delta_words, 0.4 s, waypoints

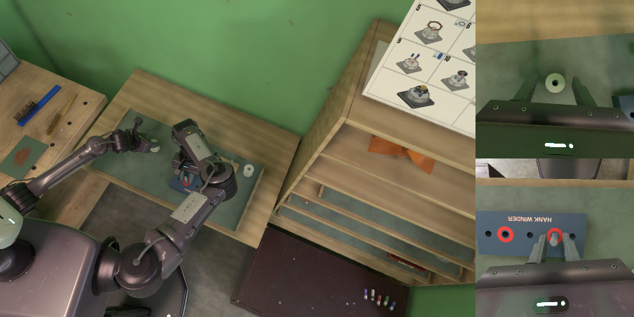R -113 1213 449, -9 96 -28, -96 0 29, 27. L -272 1185 608, 32 81 49, 83 0 -56, 62. Base. Camera 1282, 7 91 41, 100 -8 0

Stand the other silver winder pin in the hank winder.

R up 14 away 2 tipaway 0 open 1 L right 0 B500500500
